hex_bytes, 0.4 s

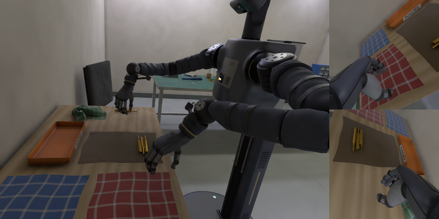R -159 401 986, 10 98 15, -40 17 -90, 29, tips 15 25 124, 20 69 125, 4 68 125, -13 69 121, -27 71 109. L 32 387 517, 0 100 0, 99 0 16, 52, tips 15 -14 124, 21 -81 125, 4 -81 125, -12 -81 122, -27 -83 109. Base. Camera 1279, 3 36 93, 100 -9 0

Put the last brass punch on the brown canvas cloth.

5C757089073977450BB3B800800800800800800800800800800800800800800800800800800800800800764800800800800800800800800800800800800800800800800800800
